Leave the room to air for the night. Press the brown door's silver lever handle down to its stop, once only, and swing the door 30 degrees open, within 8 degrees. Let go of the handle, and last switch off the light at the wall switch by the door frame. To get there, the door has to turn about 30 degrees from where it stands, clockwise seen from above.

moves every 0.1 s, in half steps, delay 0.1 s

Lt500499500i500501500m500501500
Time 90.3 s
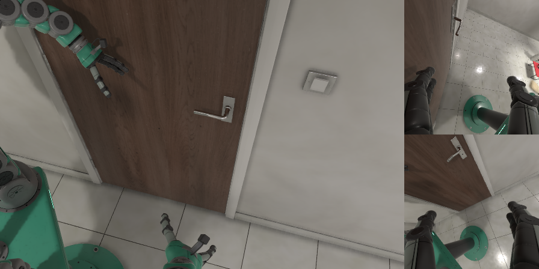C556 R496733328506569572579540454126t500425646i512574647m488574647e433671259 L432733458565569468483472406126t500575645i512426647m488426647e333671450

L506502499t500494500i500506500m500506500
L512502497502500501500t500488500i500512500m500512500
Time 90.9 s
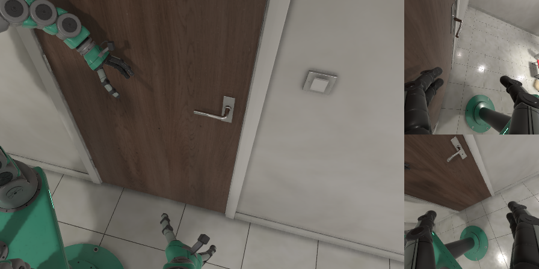C556 R496733327506570572579540454126t500425646i512574647m488574647e433671259 L441735456562573471483476404099t500560646i512443647m488443647e343668448

L570510481512500504500t500494500i500511500m500511500
L572508483512500504500t500494500i500511500m500511500
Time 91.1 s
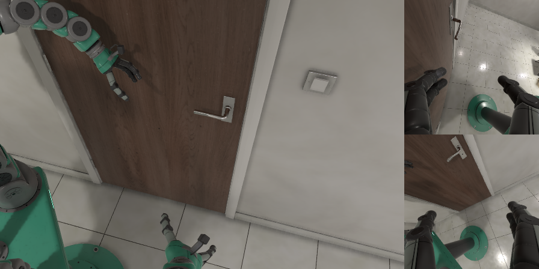C556 R497733327506570572579540454126t500425646i512574647m488574647e433671259 L449736454560575473483479404089t500556646i512450647m488450647e351667446

L569508483514500505500t500493500i500511500m500511500
L569510483514500505500t500492500i500511500m500511500
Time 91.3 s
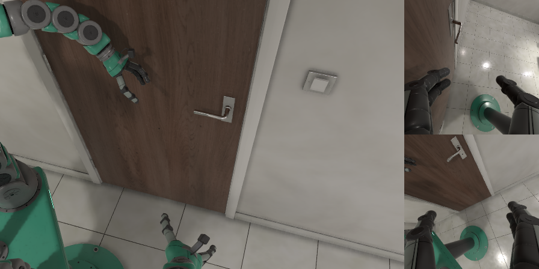C556 R497733327506570572579540454126t500425646i512574647m488574647e433671259 L456737452559578477483483403079t500552646i512457647m488457647e360665444

L569514483514500505500t500491500i500505500m500505500
L572514483515500506500t500491500i500505500m500505500
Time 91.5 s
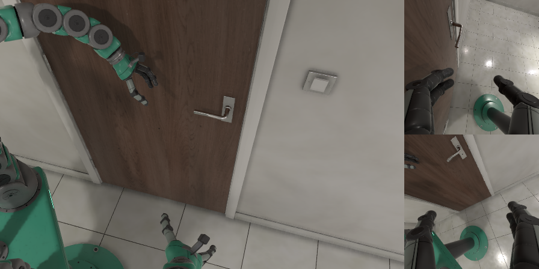C556 R497733327506570572579540454126t500425646i512574647m488574647e433671259 L462738451557579479483487402070t500549646i512461647m488461647e364664442

L572512485515500506500t500491500
L570512489515500506500t500502500
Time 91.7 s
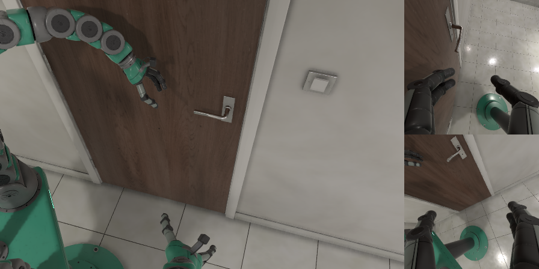C556 R496733327506570572579540454126t500425646i512574647m488574647e433671259 L471740449554583484483493402061t500542646i512464647m488464647e378663436

L571516490518500506500t500493499i500508499m500508499
L573516488520502507500t500497500i500501500m500501500
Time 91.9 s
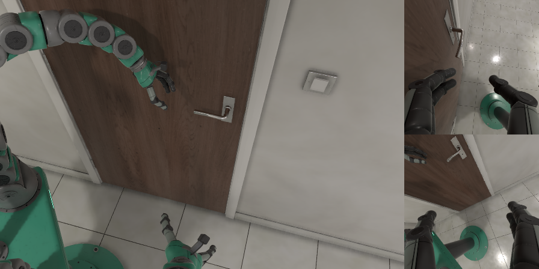C556 R497733327506570572579540454126t500425646i512574647m488574647e433671259 L479742448551585489483498402059t500542646i512466647m488466647e387664432

L570516491521502508500t500495500i500499500m500499500
L571518494523502509500t500498500
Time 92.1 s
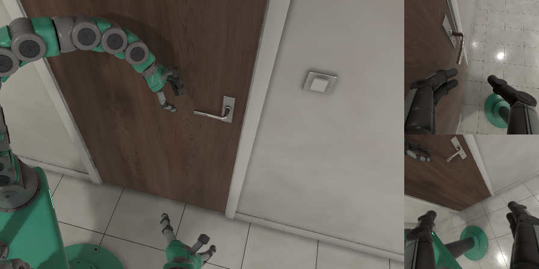C556 R497733327506570572579540454126t500425646i512574647m488574647e433671259 L487743447548587495481505402054t500538646i512466647m488466647e397665427

L567522496526500512500
L563524501528502513500
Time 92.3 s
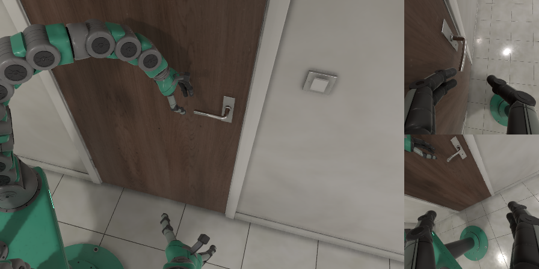C556 R497733327506570572579540454126t500425646i512574647m488574647e433671259 L494745446544590503480513403054t500537646i512465647m488465647e406667422

L550524506528502513500
L536520511526502509500
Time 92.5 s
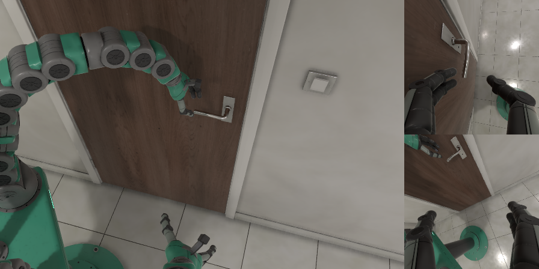C556 R497733327506570572579540454126t500425646i512574647m488574647e433671259 L500748447539591512478522405054t500536646i512465647m488465647e415670417

L523516512520502507500
L511510508514500505500
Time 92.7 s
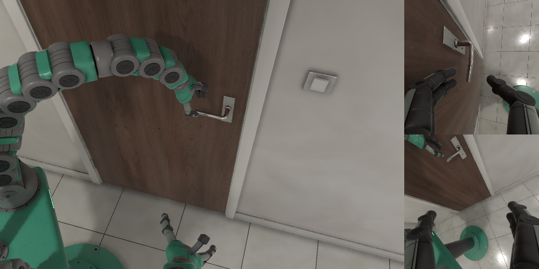C556 R497733327506570572579540454126t500425646i512574647m488574647e433671259 L503750448537591518477528407054t500536646i512465647m488465647e419673414

L505504504
L500502503503500500500
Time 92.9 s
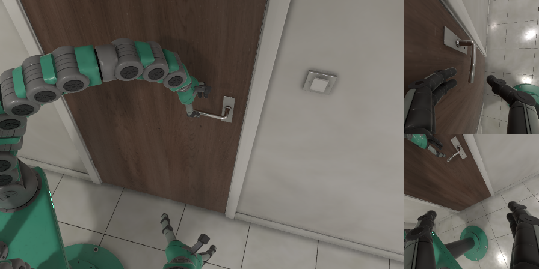C556 R497733327506569572579540454126t500425646i512574647m488574647e433671259 L503751449536591521477530408054t500536646i512465647m488465647e420673413

hold
hold
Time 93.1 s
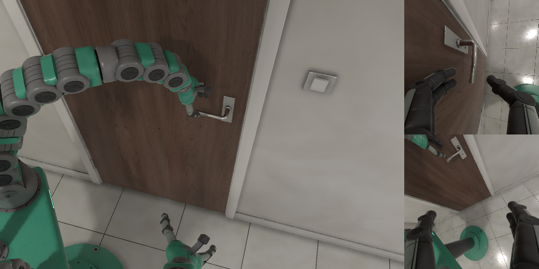C556 R497733327506569572579540454126t500425646i512574647m488574647e433671259 L503751449536591521477531408054t500536646i512465647m488465647e420673413

Lt500499500i500501500m500501500
L504508501t500495500i500505500m500505500
L508518503
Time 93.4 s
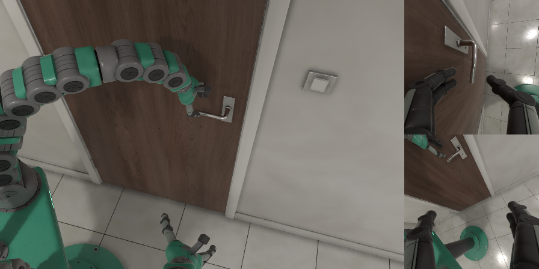C556 R497733327506569572579540454126t500425646i512574647m488574647e433671259 L503751449536591521477531408052t500535646i512466647m488466647e421674413

L509536504t500495500i500505500m500505500
L514552505t500496499
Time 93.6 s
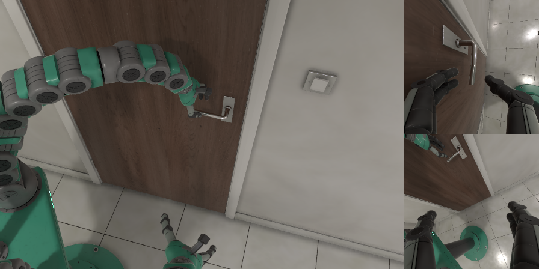C556 R497733327506569572579540454126t500425646i512574647m488574647e433671259 L504753450536591521477531408046t500532646i512469647m488469647e421674413

L517564507t500486497i500511498m500511498
L521568512t500495500i500505500m500505500
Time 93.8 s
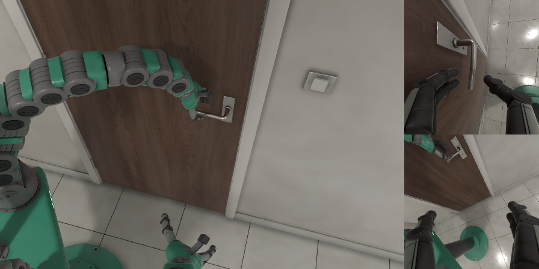C556 R497733327506569572579540454126t500425646i512574647m488574647e433671259 L506761450536591521476531408037t500527645i512473646m488473646e425679414

L522564514500500500500t500497501i500505500m500505500
L522560511t500498502i500503501m500503501
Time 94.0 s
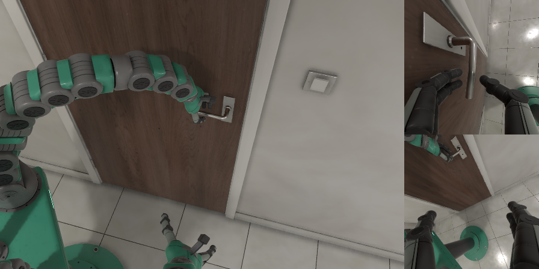C556 R497733327506569572579540454126t500425646i512574647m488574647e433671259 L509768452535591521476531408031t500524645i512476646m488476646e429683416

L519556504t500496500i500504500m500504500
L517554500t500495500i500505500m500505500
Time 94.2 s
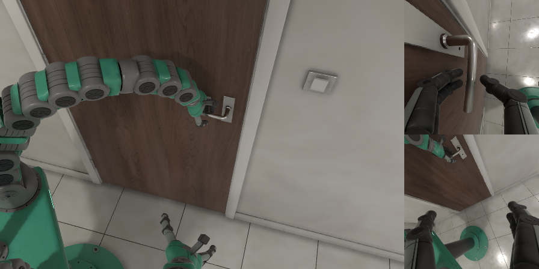C556 R497733327506569572579540454126t500425646i512574647m488574647e433671259 L511773453535591521476531408028t500523646i512478647m488478647e430685417

L516548502t500494500i500505500m500505500
L515544506t500495500i500505500m500505500
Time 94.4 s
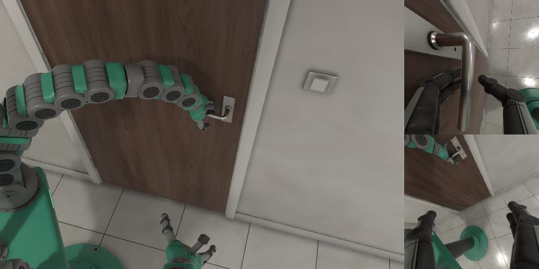C556 R497733327506569572579540454126t500425646i512574647m488574647e433671259 L513780453535591521476531408021t500519646i512481647m488481647e434690417

L514538508t500495500i500505500m500505500
L514534508500500497500t500495500i500505500m500505500
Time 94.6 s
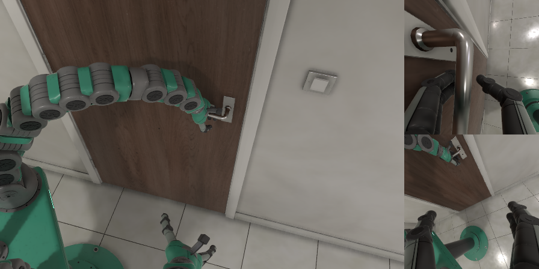C556 R497733327506569572579540454126t500425646i512574647m488574647e433671259 L514784453535591521476531408015t500516646i512484647m488484647e437693419

L516532504498500489500t500495500i500505500m500505500
L519530501496500482500t500495500i500505500m500505500
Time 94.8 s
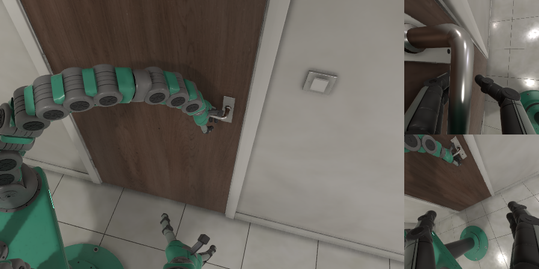C556 R497733327506569572579540454126t500425646i512574647m488574647e433671259 L516788454538590521477531408009t500513646i512487647m488487647e437695420

L520524497493498475500t500495500i500505500m500505500
L521520498492498470500t500495500i500505500m500505500
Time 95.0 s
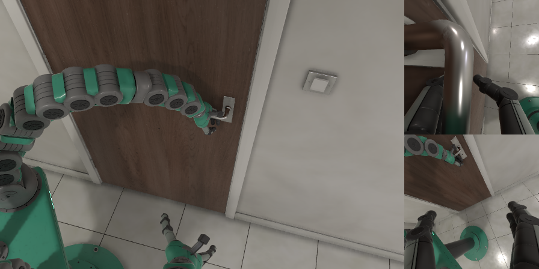C556 R497733327506569572579540454126t500425646i512574647m488574647e433671259 L519790454546587519481530407003t500510646i512490647m488490647e437696421

L522514496492498470500t500495500i500505500m500505500
L522512496492498470500t500495498i500504499m500504499
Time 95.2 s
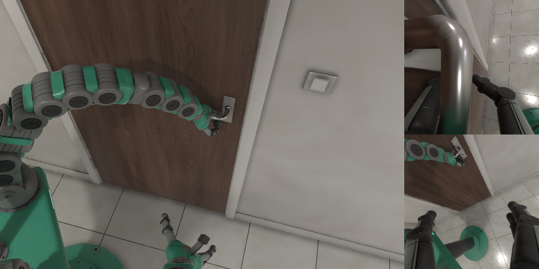C556 R497733327506569572579540454126t500425646i512574647m488574647e433671259 L521792453555582517485530406000t500507646i512493647m488493647e435698424

L524510498491500469500t500484491i500513494m500513494
L525510496491500469500t500475484i500520489m500520489
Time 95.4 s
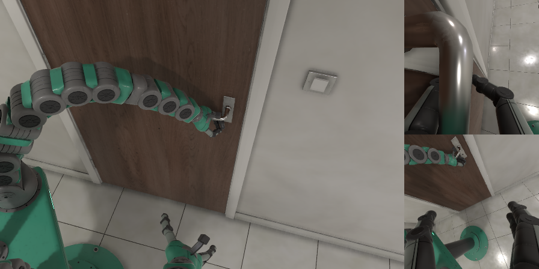C556 R496733327506569572579540454126t500425646i512574647m488574647e433671259 L524793453564575515489529405000t500503644i512495646m488495646e433700428

L525510496489498470500t500475484i500520489m500520489
L525506496489498470500t500483490i500514493m500514493
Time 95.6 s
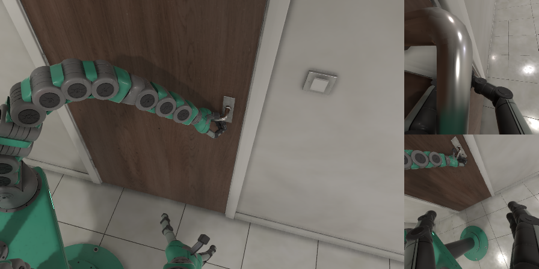C556 R496733327506569572579540454126t500425646i512574647m488574647e433671259 L526793452571569513493526404000t500500642i512497645m488497645e431703433

L524506495492500474500t500490494i500508496m500508496
L521506495494502478500t500497498i500503499m500503499
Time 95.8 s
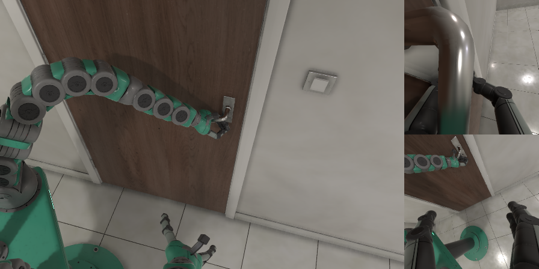C556 R496733327506569572579540454126t500425646i512574647m488574647e433671259 L529793451578562512496524403000t500500643i512497645m488497645e428708439

L516504499494502484500t500503501i500498501m500498501
L510504500497500490500t500503501
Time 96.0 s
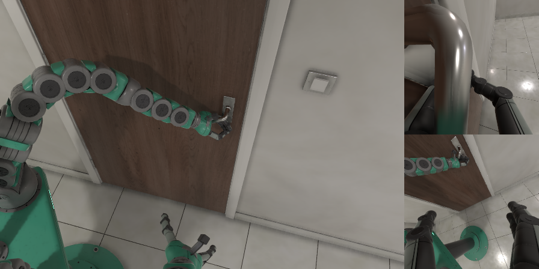C556 R496733327506569572579540454126t500425646i512574647m488574647e433671259 L530793451581558511497523403000t500502643i512496645m488496645e427710441

L507506500498500496500
Lt500501500
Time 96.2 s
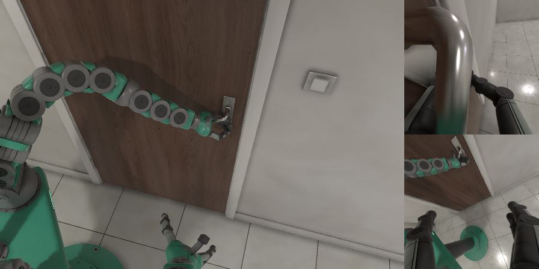C556 R496733327506569572579540454126t500425646i512574647m488574647e433671259 L530793451582556512498523403000t500504644i512495646m488495646e425713443

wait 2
L505506496
L501506491497504500500
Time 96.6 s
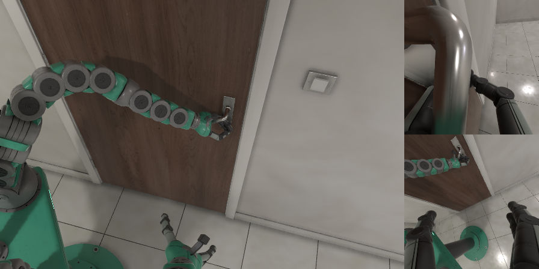C556 R496733327506569572579540454126t500425646i512574647m488574647e433671259 L530793451582555512498523403000t500504644i512495646m488495646e425713443

L496506482498506503500
L491506471501506506500
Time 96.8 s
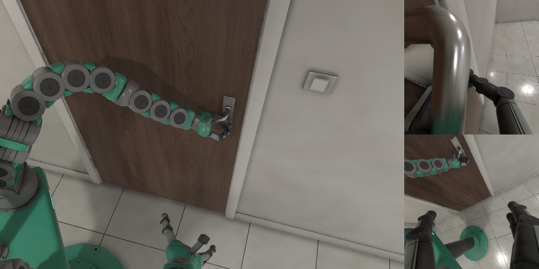C556 R497733327506569572579540454126t500425646i512574647m488574647e433671259 L530793450582556510497522403000t500504644i512495646m488495646e425713443

L486506458502506504500
L482504450500508503500
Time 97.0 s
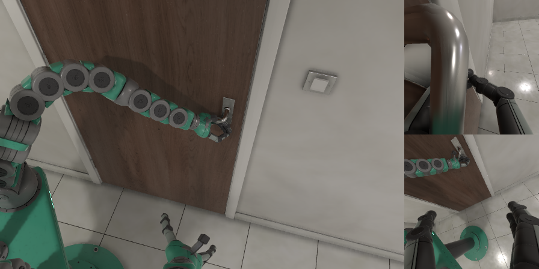C556 R497733327506569572579540454126t500425646i512574647m488574647e433671259 L529794447581558508494523403000t500504644i512495646m488495646e425711441

L476502441502510504500
L470502436503510507500
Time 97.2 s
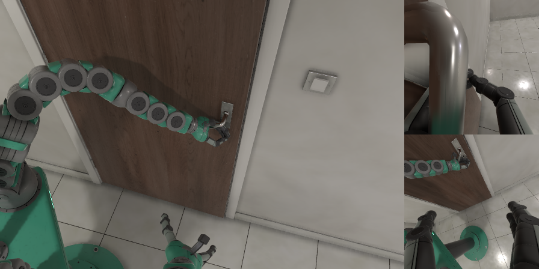C556 R497733327506569572579540454126t500425646i512574647m488574647e433671259 L526793441581558506490523403000t500504644i512495646m488495646e423709440

L461504428505512514500
L452502426507514517500t500499500
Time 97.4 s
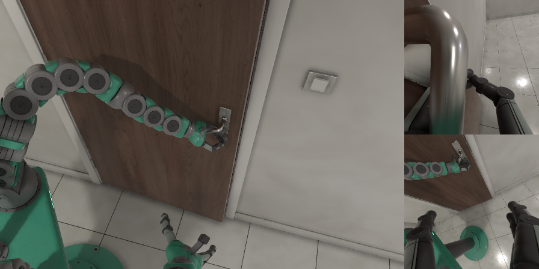C556 R497733327506569572579540454126t500425646i512574647m488574647e433671259 L523794434579561503486523404000t500504644i512495646m488495646e423705435

L445500429510514524500
L441500431512514528500
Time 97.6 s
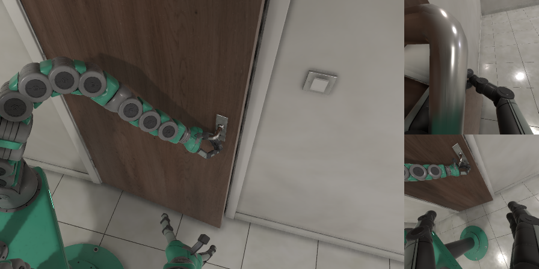C556 R496733327506570572579540454126t500425646i512574647m488574647e433671259 L517793426575566501479526406000t500503644i512495646m488495646e422699427

L440496437513514529500
L439494441513514529500
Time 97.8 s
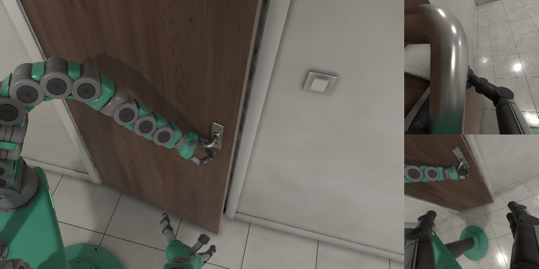C556 R497733327506570572579540454126t500425646i512574647m488574647e433671259 L510794419568573500471528408000t500503644i512495646m488495646e421693417

L438492446516514529500
L438492446515514531500
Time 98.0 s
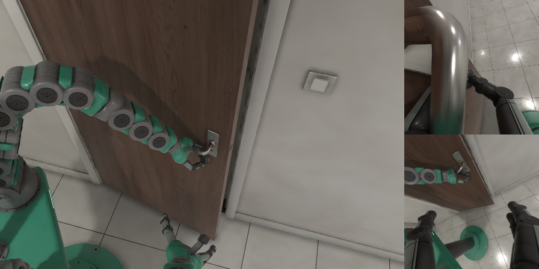C556 R497733327506570572579540454126t500425646i512574647m488574647e433671259 L503793413561579501464529412000t500503644i512495646m488495646e419689407

L435488446516514529500i500501500m500501500
L435486446517516527500
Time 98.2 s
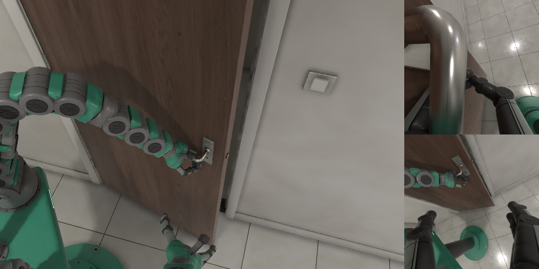C556 R497733327506570572579540454126t500425646i512574647m488574647e433671259 L496792407553585503456530415000t500503644i512495646m488495646e417685397

L437488444515516523500
L440490447513514519500
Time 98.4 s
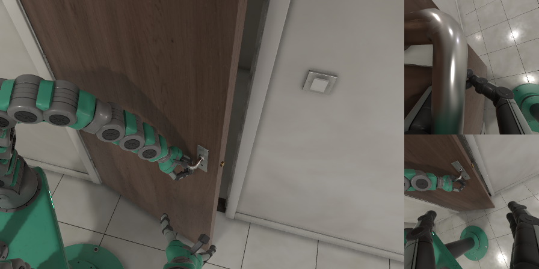C556 R497733327506570572579540454126t500425646i512574647m488574647e433671259 L489790401545589506448531420000t500503644i512495646m488495646e413683389

L444492447508514516500
L451492452507512510500e469486465
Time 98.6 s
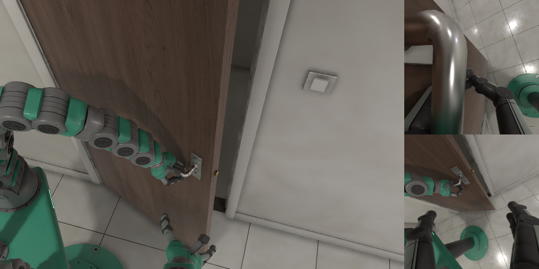C556 R497733327506570572579540454126t500425646i512574647m488574647e433671259 L482790396540591508442531425000t500503644i512495646m488495646e409681382

L457496457504510505500e469488478
L461500462500510503500e471492482
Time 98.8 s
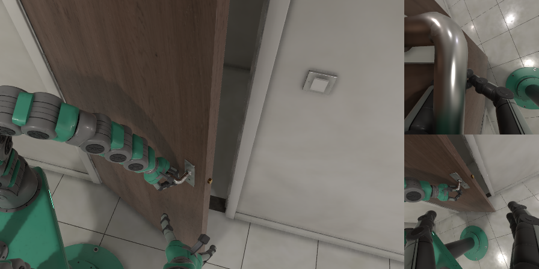C556 R497733327506570572579540454126t500425646i512574647m488574647e433671259 L479789392538592508439532427000t500503644i512495646m488495646e407680381

L466500468500508503500t500504501i500497500m500497500
L473500473499508502500t500510501i500492500m500492500
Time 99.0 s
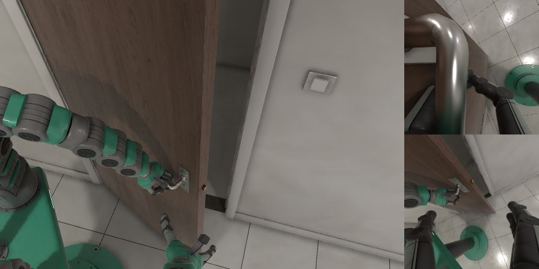C556 R497733327506569572579540454126t500425646i512574647m488574647e433671259 L474789387538592507436532430000t500503644i512495646m488495646e404679379

L479498478t500514502i500488501m500488501
L486498482499504502500t500511501
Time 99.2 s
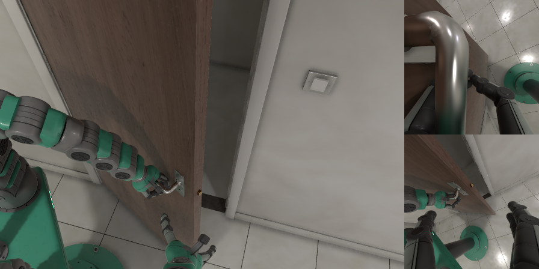C556 R497733327506569572579540454126t500425646i512574647m488574647e433671259 L470789384538592506434531432001t500509645i512491646m488491646e400678377

L491500489
L492500494500502500500m500498500
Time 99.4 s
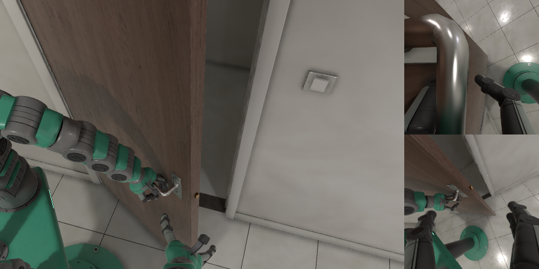C556 R497733327506569572579540454126t500425646i512574647m488574647e433671259 L469789382538593505433531433015t500517646i512485647m488485647e400678376

hold
hold
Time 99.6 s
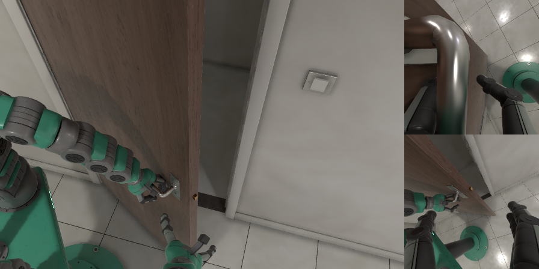C556 R496733327506569572579540454126t500425646i512574647m488574647e433671259 L468789382538592505433531433017t500518645i512483647m488484647e399678376

hold
Rt500506503i500497501m500497501
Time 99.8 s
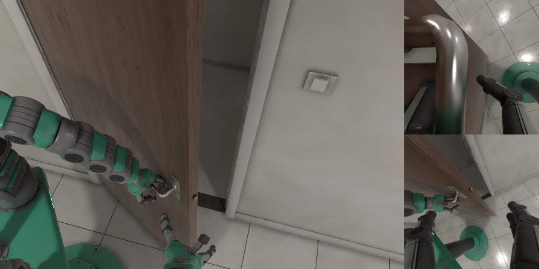C556 R497733327506569572579540454126t500425646i512574647m488574647e433671259 L468789382538592505433531433017t500518645i512483647m488484647e399678376

Rt500528509i500484506m500484506
Rt500561509i500462510m500462510
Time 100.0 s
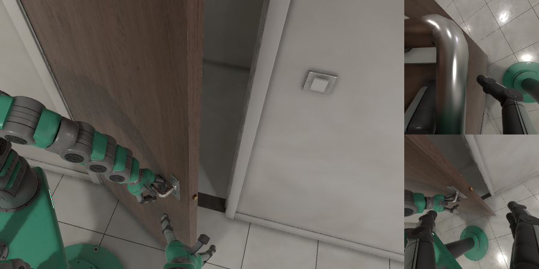C556 R497733327506569572579540454119t500434649i512569648m488569648e433671259 L468789382538592505433531433017t500518645i512483647m488484647e399678376

Rt500586495i500451508m500451508
Rt500584478i500455504m500455504
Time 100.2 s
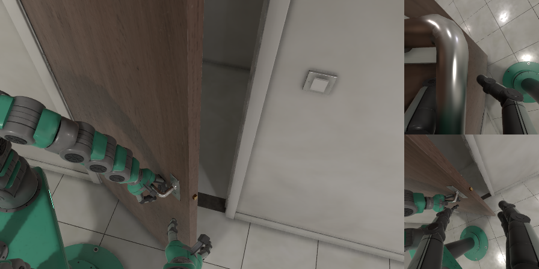C556 R497733327506569572579540454044t500481656i512542656m488542656e433671259 L468789382538592505433531433017t500518645i512483647m488484647e399678376

Ri500471500m500471500
hold
